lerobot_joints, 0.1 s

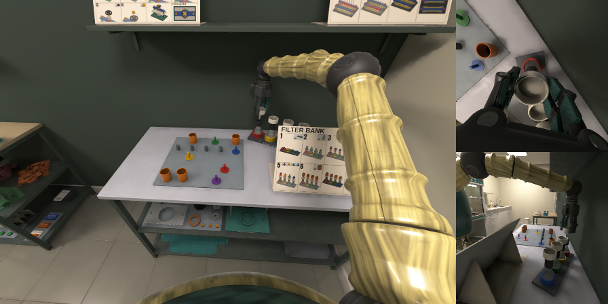R joints 115 27 35 50 -44 -77 -12, 985 -410 197, 0 0 -100, 32 -95 0, 54. Torso joints 637. Base. Head -13 40. Camera 133 -20 645, 75 -17 -64, -22 -98 0
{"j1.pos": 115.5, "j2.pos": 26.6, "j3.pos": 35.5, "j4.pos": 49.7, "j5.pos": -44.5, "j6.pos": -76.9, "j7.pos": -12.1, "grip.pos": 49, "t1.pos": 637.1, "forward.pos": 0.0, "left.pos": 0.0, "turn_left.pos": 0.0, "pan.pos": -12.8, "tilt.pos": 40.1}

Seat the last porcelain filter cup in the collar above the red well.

{"j1.pos": 115.2, "j2.pos": 26.6, "j3.pos": 35.3, "j4.pos": 49.9, "j5.pos": -44.5, "j6.pos": -76.5, "j7.pos": -12.1, "grip.pos": 43, "t1.pos": 637.1, "forward.pos": 0.0, "left.pos": 0.0, "turn_left.pos": 0.0, "pan.pos": -12.8, "tilt.pos": 40.1}
